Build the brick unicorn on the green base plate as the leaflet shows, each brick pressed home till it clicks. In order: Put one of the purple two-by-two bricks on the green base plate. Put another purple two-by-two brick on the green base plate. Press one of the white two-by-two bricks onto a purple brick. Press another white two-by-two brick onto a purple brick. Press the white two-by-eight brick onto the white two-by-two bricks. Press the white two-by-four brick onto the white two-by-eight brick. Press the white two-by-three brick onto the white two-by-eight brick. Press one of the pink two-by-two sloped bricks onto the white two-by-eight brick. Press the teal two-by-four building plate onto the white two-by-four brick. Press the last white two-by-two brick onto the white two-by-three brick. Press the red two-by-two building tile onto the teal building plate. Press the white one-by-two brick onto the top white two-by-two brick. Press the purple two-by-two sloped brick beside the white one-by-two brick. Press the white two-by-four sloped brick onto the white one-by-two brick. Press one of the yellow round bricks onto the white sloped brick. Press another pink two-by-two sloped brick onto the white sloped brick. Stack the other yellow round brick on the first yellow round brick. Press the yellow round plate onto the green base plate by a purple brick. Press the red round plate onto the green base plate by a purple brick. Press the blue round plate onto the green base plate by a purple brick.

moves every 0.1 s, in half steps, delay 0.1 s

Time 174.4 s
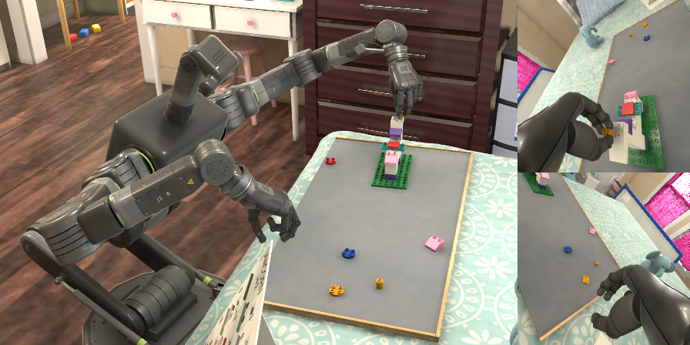C530 R493704543501600498598499519028t515525624i524568626m506568625r490540566l479539560e398683522 L586708695502600495477506597006t515465624i524444625m505444624r490457556l478458551e520694753

L499506502
L499510502
L499510502
L499512502
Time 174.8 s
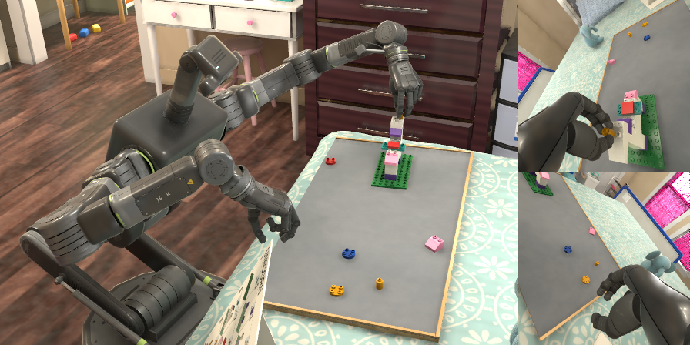C530 R493704543501600498598499519028t515525624i524568626m506568625r490540566l479539560e398683522 L586709695503600495477506597006t515465624i524444625m505444624r490457556l478458551e520694753

hold
hold
L500508500
L499502502t501486496i498509497m500506498e502496501
L499500502t500495499i499503499m500502499e500492500
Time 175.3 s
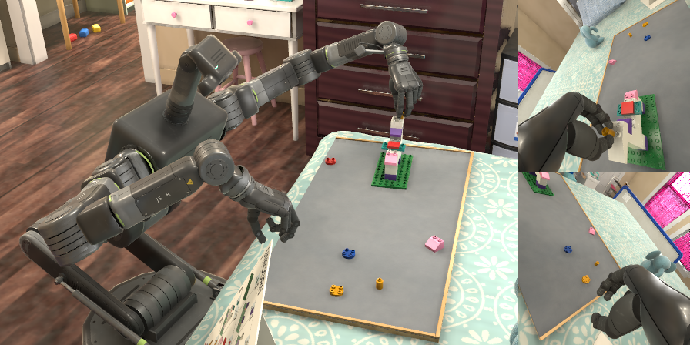C530 R493704543501600498598499519028t515525624i524568626m506568625r490540566l479539560e398683522 L586709695503600494477506597006t515465624i524444625m505444624r490457556l478458551e520694753

L497498501t500501500i500499500m500499500
L497498501i500499500m500499500
L497494501t500502500i500498500m500498500
L498478499t500502500i500498500m500497500
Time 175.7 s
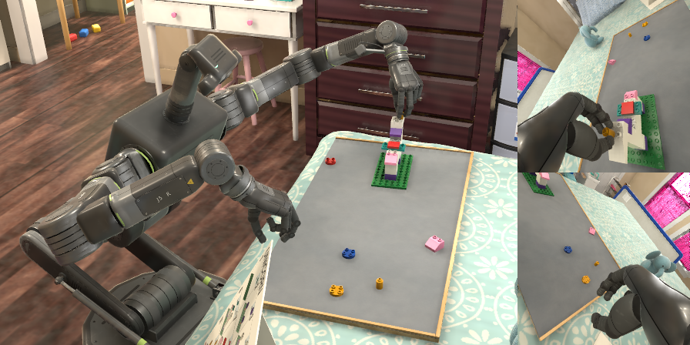C530 R493704543501600498598499519028t515525624i524568626m506568625r490540566l479539560e397683522 L586709695502600495477506597009t515467624i525442625m505443624r490457556l478458551e520693753

L498460492m500498500
L499448464501498498500t500507500i500491500m500492500r500501502l500501502
L498448431501496498500t500512500i499486500m500487501r500501503l500501503
L500462390502492501500t500515500i499483500m501484501r500502507l501502505
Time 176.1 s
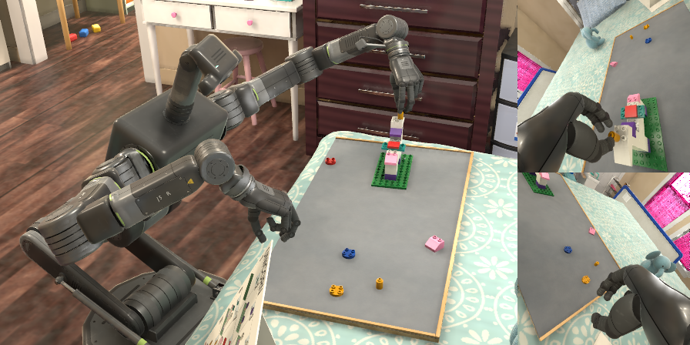C530 R493704543501600498598499519028t515525624i524568626m506568625r490540566l479539560e397683522 L586704694502600495477506597016t515470624i525439625m505439624r490458556l478458551e521691751

L501478365502490501500t500510500r500500505l500501503e542470439
L501492348502488501500r500501503l501502504e543470430
L501496346500486500500m500498500r500500502e541468422
L500500347500484500500r500500502l501501503e542472413
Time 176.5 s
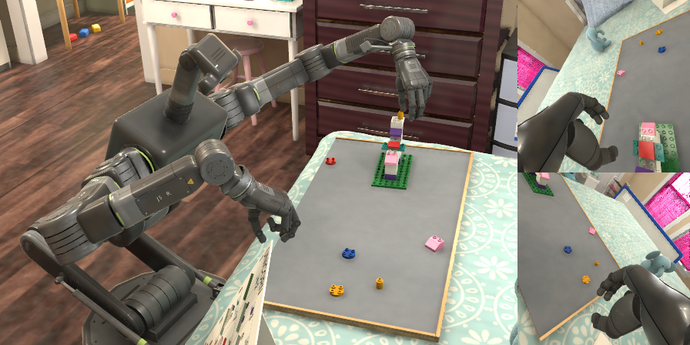C530 R493704543501600498598499519028t515525624i524568626m506568625r490540566l479539560e397682522 L587699670502600496471504596046t515483624i524422626m506423625r490459562l478460556e529686740

L501502348502484501500r500500502e539470402
L501512348502484501500r500500502e533474396
L501520348500484500500e529478391
L501536353501482498500e523488390
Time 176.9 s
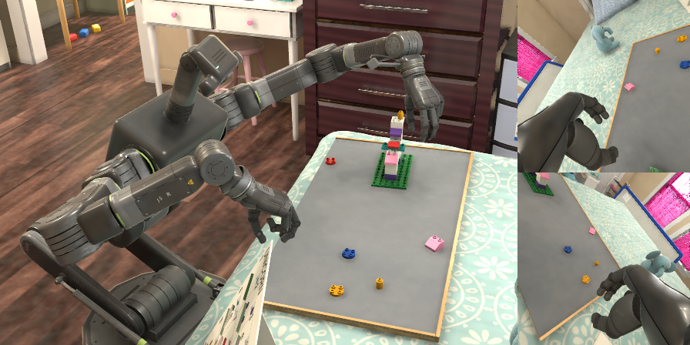C530 R493704543501600498598499519028t515525624i524568626m506568625r490540566l479539560e397683522 L588700641501600498461502592047t515484624i524422626m506422625r490459565l479461559e536680722

L502550358501482498500e519500388
L502568366500484500500e515508387
L502584374500484500500
L503598384500486500500
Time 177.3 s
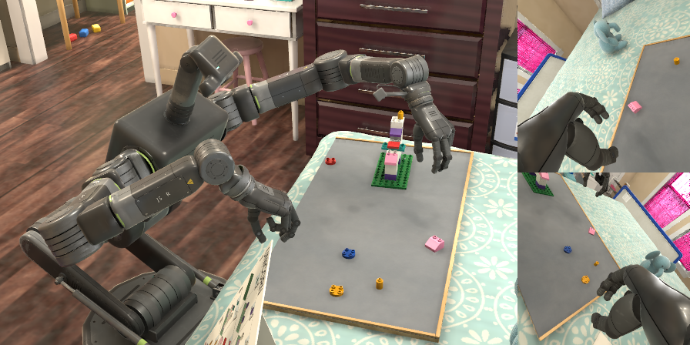C530 R493704543501600498598499519028t515525624i524568626m506568625r490540566l479539560e397683522 L589708614501600499452501588047t515484624i524422626m506422625r490459565l479461559e540679702

L502602398500488500500
L502602419500490500500
L503592441500492500500
L503570469
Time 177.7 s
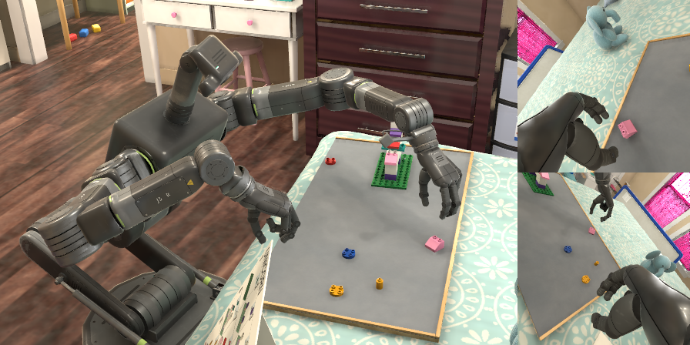C530 R493704543501600498598499519028t515525624i524568626m506568625r490540566l479539560e397683522 L589727593500600500445500583047t515484624i524422626m506422625r490459565l479461559e540685684

L500548488e500522481
L500526500
hold
hold
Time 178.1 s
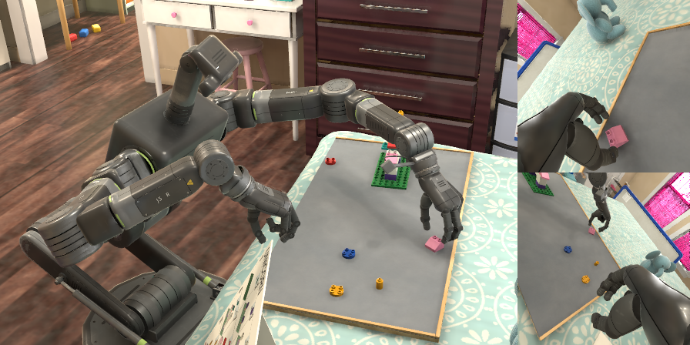C530 R493704543501600498598499519028t515525624i524568626m506568625r490540566l479539560e397683522 L590738589500600500443500582047t515484624i524422626m506422625r490459565l479461559e540690679

hold
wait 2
L500498504
L499498506
hold
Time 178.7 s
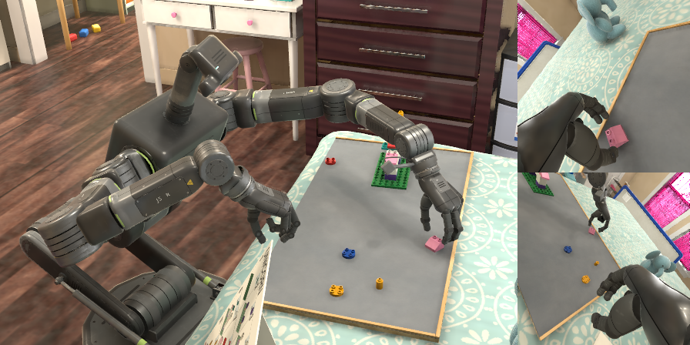C530 R493704543501600498598499519028t515525624i524568626m506568625r490540566l479539560e397683522 L590739589500600500443500582047t515484624i524422626m506422625r490459565l479461559e540690679

hold
hold
L499512502500498500500
L500528500t500497500i500503500m500503500
L499534502500498500500t500495500i500505500m500505500
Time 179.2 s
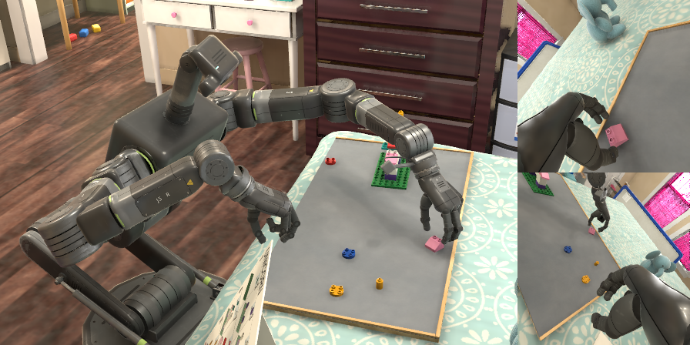C530 R493704543501600498598499519028t515525624i524568626m506568625r490540566l479539560e397683522 L590739589500600500443500582047t515484624i524422626m506422625r490459565l479461559e541690680

L499526502i500505500m500505500
L501514503t500496500i500505500m500505500
L499508502t500496500i500505500m500505500
Li500505500m500505500
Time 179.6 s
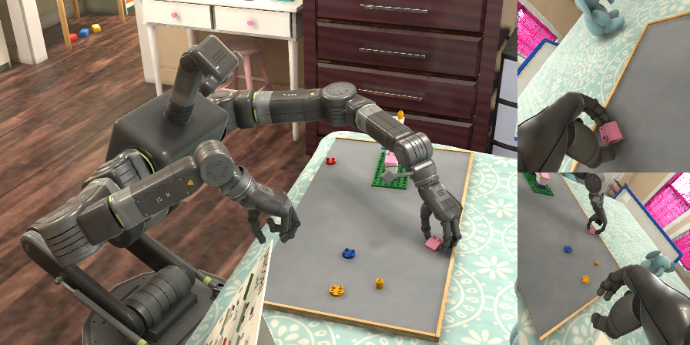C530 R493704543501600498598499519028t515525624i524568626m506568625r490540566l479539560e397683522 L590745589500600500442500582037t515479624i524427626m506428625r490459565l479461559e541693680

Lt500496500i500506500m500505500
L498498503t500496500i500506500m500506500
Lt500499500i500501500m500501500
Lt501488497i499505498m500505497r500500499l500500499
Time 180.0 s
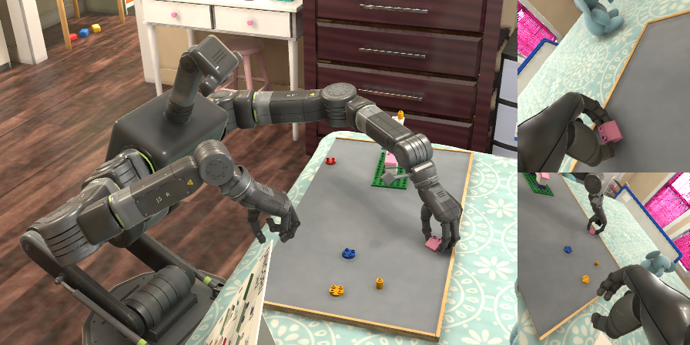C530 R493704543501600498598499519028t515525624i524568626m506568625r490540566l479539560e397683522 L590745589500600500442500582029t515477625i524433626m506433626r490459565l479461559e541693680

L500488504t502475492i498511496m500511495r500500497l500500498
L498470508t503467488i498516495m499515493l501500497
L497448528500496500500r500500497
L495432562500492500500i498517495m499516494r500500497l501499497e504460559
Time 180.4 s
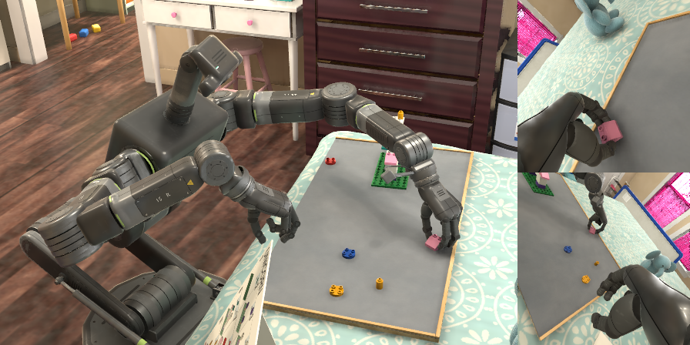C530 R493704543501600499598499519028t515525624i524568626m506568625r490540566l479539560e397683522 L590743590500600500442500582026t515475624i523434625m506434625r490459563l479461557e541693680

L493426599500486500500e504454594
L492428624500480500500r500500497l500500498e498456614
L491434637499476502500l500500498e490464623
L491440642499472502500r499499497l500500498
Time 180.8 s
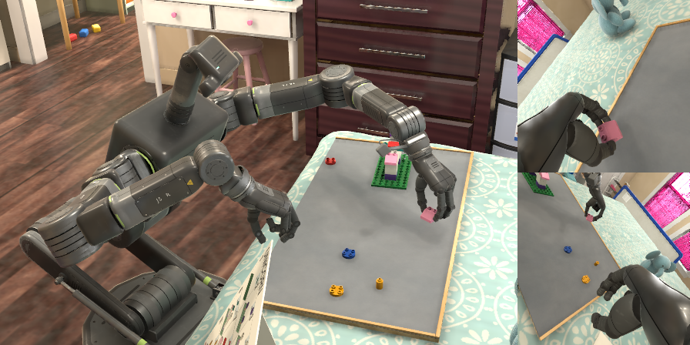C530 R493704543501600499598499519028t515525624i524568626m506568625r490540566l479539560e397683522 L589731605501600500436501577026t515474624i523434625m506434625r490459560l479460554e541684696

L491444642501470503500
L491444642502466501500
L491444642502466501500r500499498l500499499
L491446642502466501500e460494595
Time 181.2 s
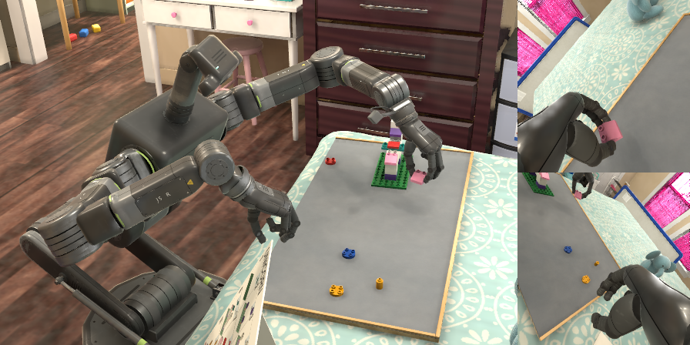C530 R493704543501600499598499519028t515525624i524568626m506568625r490540566l479539560e397683522 L587720631500600499422501563026t515474624i523434626m506434625r490459557l479460552e537680720

L491446645502466501500
L490448644502468501500r500499499l500499499
L491452645502470501500
L491456645502472501500
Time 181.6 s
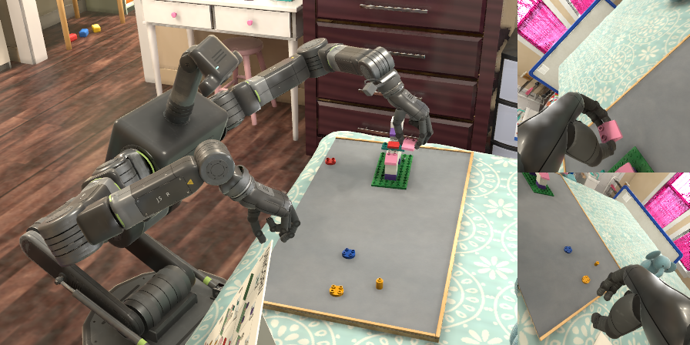C530 R493704543501600498598499519028t515525624i524568626m506568625r490540566l479539560e397683522 L585711658500600499410501544026t515474624i523434626m506434625r490458556l478459551e528681738

L491464633502478501500
L491476614502484501500
L493494585502490501500
L496514552
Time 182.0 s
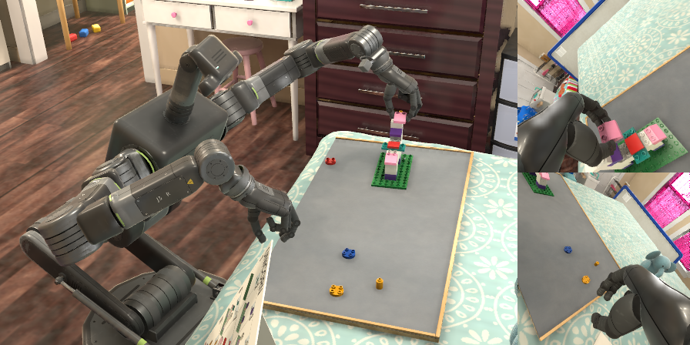C530 R493704543501600498598499519028t515525624i524568626m506568625r490540566l479539560e397683522 L583704683500600499405500530026t515474624i523434626m506434625r490457556l478459551e520687751

L497520524
hold
hold
hold
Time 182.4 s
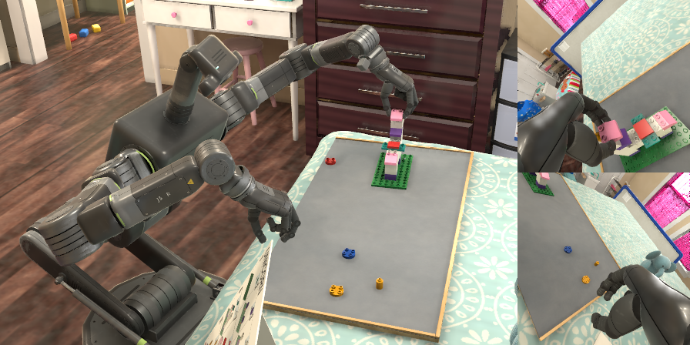C530 R493704543501600498598499519028t515525624i524568626m506568625r490540566l479539560e398683522 L583707690500600500404500528026t515474624i523434626m506434625r490457556l478459551e517690755

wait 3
L497496498
hold
hold
L498498499
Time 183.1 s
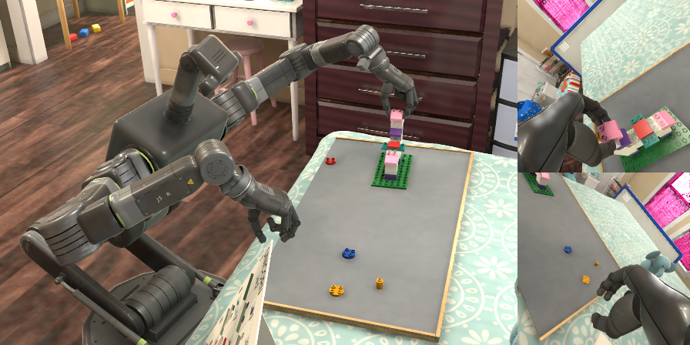C530 R493704543501600498598499519028t515525624i524568626m506568625r490540566l479539560e398683522 L583707690500600500404500528026t515474624i523434626m506434625r490457556l478459551e517690755

hold
L499498502
L501504505498500499500
L501510510
L499512509498500499500
L500508504
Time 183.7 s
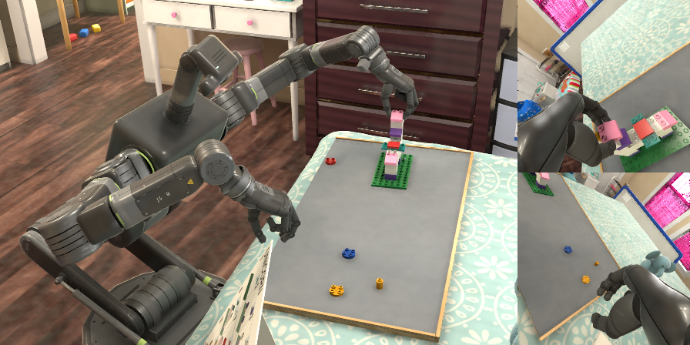C530 R493704543501600498598499519028t515525624i524568626m506568625r490540566l479539560e398683522 L583708690500600500404500528026t515474624i523434626m506434625r490457556l478459551e516691756

L500504500
L502502497
L500500500
L501500503
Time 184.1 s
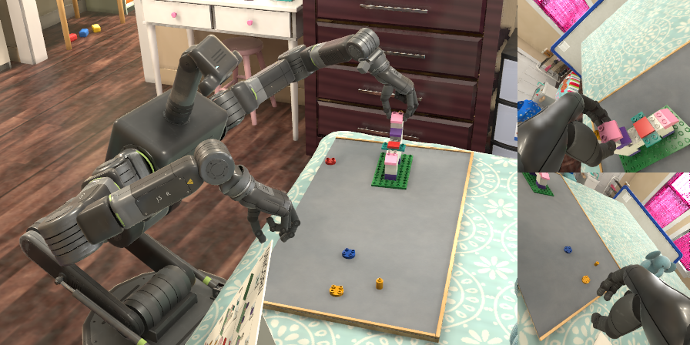C530 R493704543501600498598499519028t515525624i524568626m506568625r490540566l479539560e398683522 L583709691500600499404501528026t515475624i523434625m506434625r490457556l478459551e516692756

L497500505
L494500506
L492500502
L492500498
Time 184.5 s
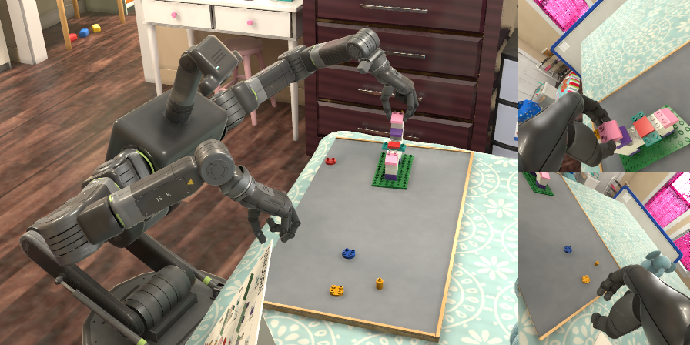C530 R493704543501600498598499519028t515525624i524568626m506568625r490540566l479539560e398683522 L583709691500600499404501528026t515474624i523434626m506434625r490457556l478459551e516692756

L497500493
L500500493
L502502497
L499504502
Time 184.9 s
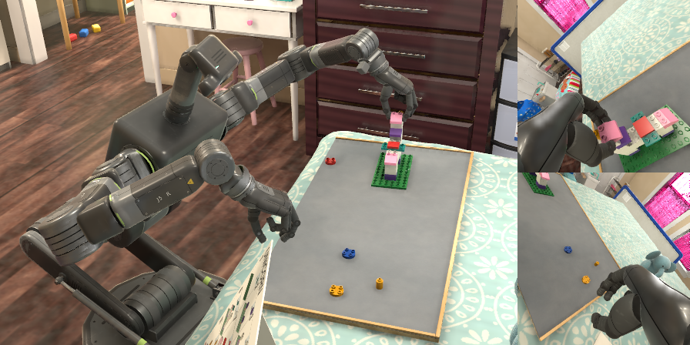C530 R493704543501600498598499519028t515525624i524568626m506568625r490540566l479539560e398683522 L583709691500600499404501528026t515475624i523434626m506434625r490457556l478459551e516692756

L498508503
L499512502
L499514502
L499514502
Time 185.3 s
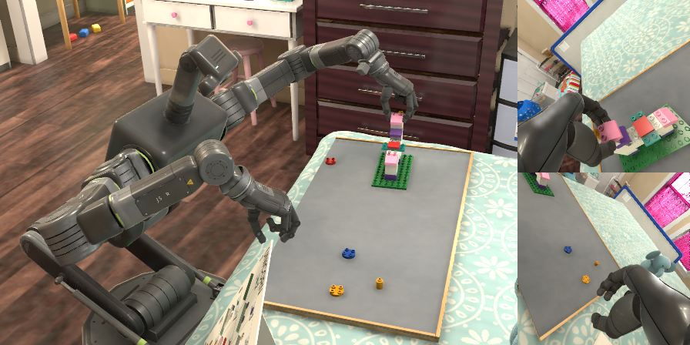C530 R493704543501600498598499519028t515525624i524568626m506568625r490540566l479539560e398683522 L583710691501600499404501528025t515475624i523434625m506434625r490457556l478459551e516692756

hold
hold
L499508502
L499504502t502476492i499512496m499512495
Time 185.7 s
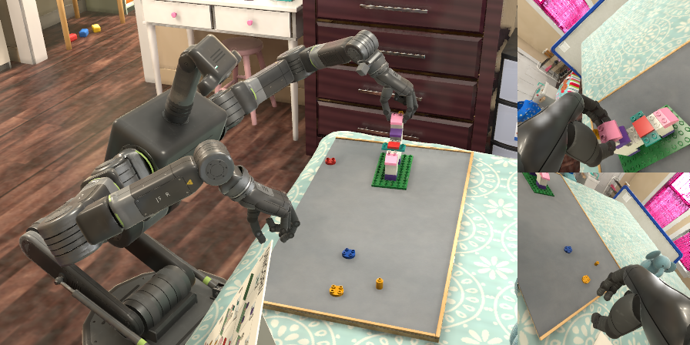C530 R493704543501600498598499519028t515525624i524568626m506568625r490540566l479539560e398683522 L583710691501600499404501528025t515475624i523434625m506434625r490457556l478459551e516693757

L499500502t501492498i500504499m500504499
L499498502t500501500i500499500m500499500
Li500498500
L497494501t500501500i500498500m500498500
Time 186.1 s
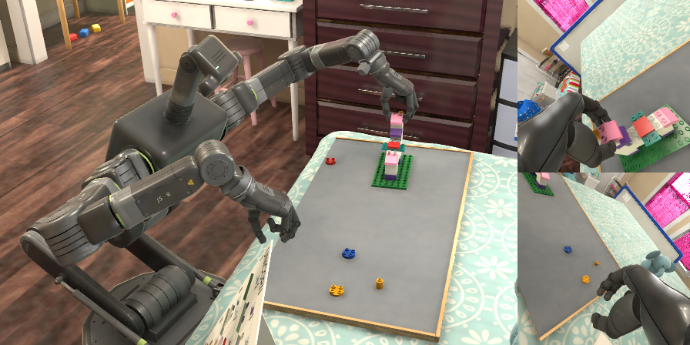C530 R493704543501600498598499519028t515525624i524568626m506568625r490540566l479539560e398683522 L583710691500600499404500528029t515477624i524433625m506433625r490457556l478459551e516692756

L496480495t500501500i500498500m500498500
L493464481m500499500
L484466446500502500500
L475480407500504500500t500499500
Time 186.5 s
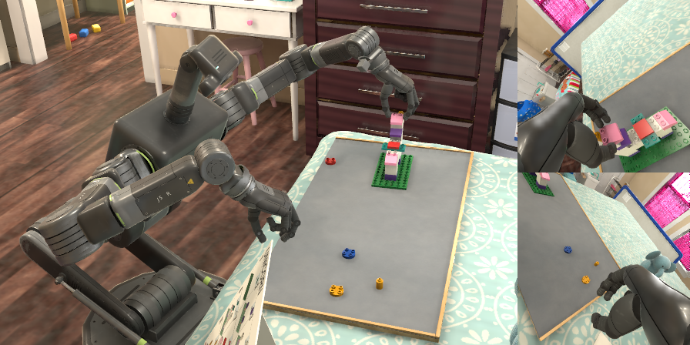C530 R493704543501600498598499519028t515525624i524568626m506568625r490540566l479539560e398683522 L583707689500600499404501528032t515478624i524431626m506431625r490457556l478459551e517691755

L467500374500508500500t500498500r500501502l500501501e544460440
L463510358500510500500r500502506l501502505e547454428
L460520351500510500500r500501504l500501504e549458415
L461524349500512500500t500499500r500501507l501501506e548460405
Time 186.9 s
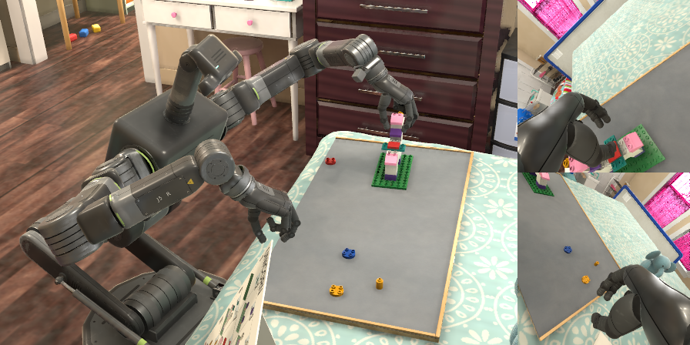C530 R493704543501600498598499519028t515525624i524568626m506568625r490540566l479539560e397683522 L577707665500600500406500533030t515476624i524431626m506431625r490459559l478460554e524684745

L461528349498514499500e548470395
L462528348498514499500r500501505l501501504e542470390
L461530349498514499500r500500502l500500502e538478380
L461530349500516500500i500501500e532482372
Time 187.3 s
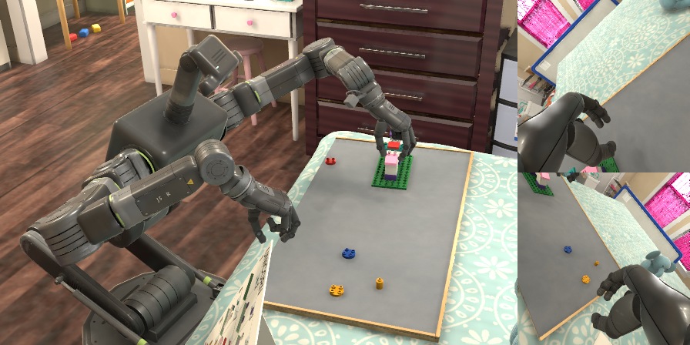C530 R493704543501600498598499519028t515525624i524568626m506568625r490540566l479539560e397683522 L570713636500600500409500541030t515476624i524431626m506431625r490460565l479461559e533677727

L459530348500516500500e525490370
L460532351500516500500e516498367
L461532352498514499500e507504361
L462532350498514499500e498512361
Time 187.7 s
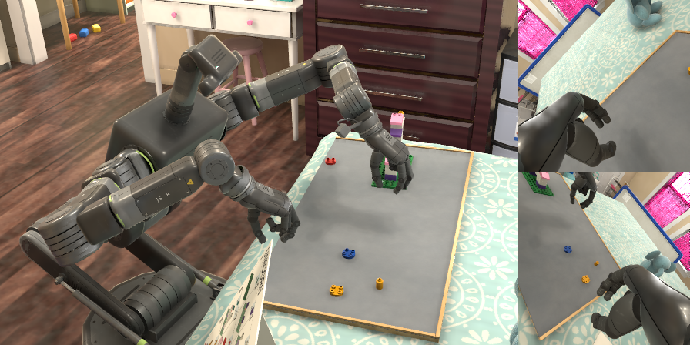C530 R493704543501600498598499519028t515525624i524568626m506568625r490540566l479539560e397683522 L563719607500600501414499550029t515476624i524432626m506431625r490460566l479461559e538674702

L463534353498514499500e488516359
L461536352498514499500e478524360
L463540353498512499500e466530360
L464542359498510499500e455536362
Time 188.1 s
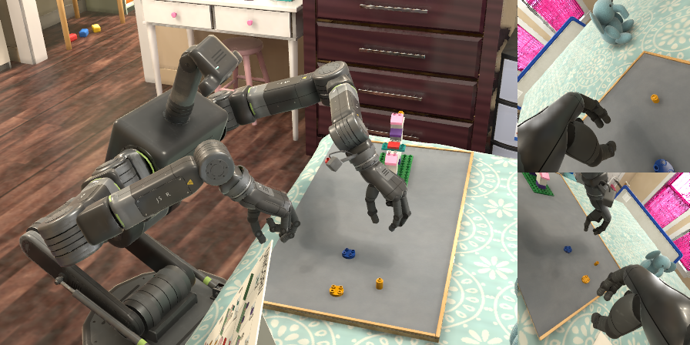C530 R493704543501600498598499519028t515525624i524568626m506568625r490540566l479539560e397683522 L557726579500600501418500558029t515476624i524432625m506431625r490460566l479461559e536676676

L470542376498508499500e450540378
L474544400498506499500e452542398
L485542437
L494538468
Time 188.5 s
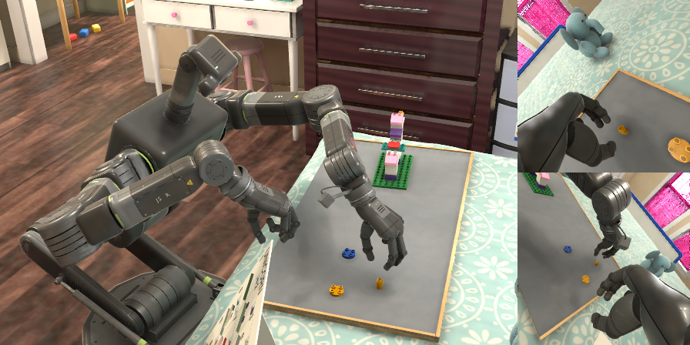C530 R493704542501600498598499519028t515525624i524568626m506568625r490540566l479539560e397683522 L551734556499600501421499562029t515476624i524432625m506431625r490460566l479461560e528683653

L501520491
hold
hold
hold
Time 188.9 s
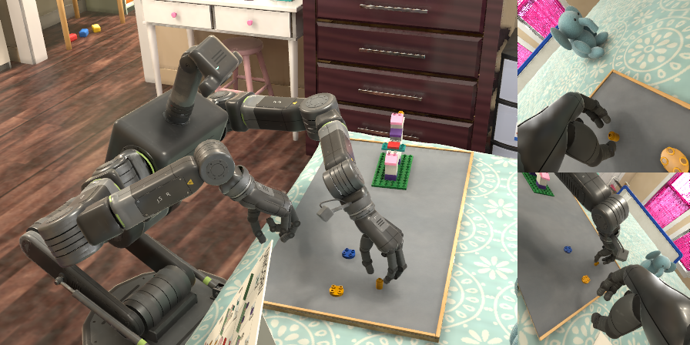C530 R493704543501600498598499519028t515525624i524568626m506568625r490540566l479539560e398683522 L551738553500600500421500562029t515476624i524432625m506431625r490460566l479461559e526687648

hold
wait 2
L501496505
hold
hold
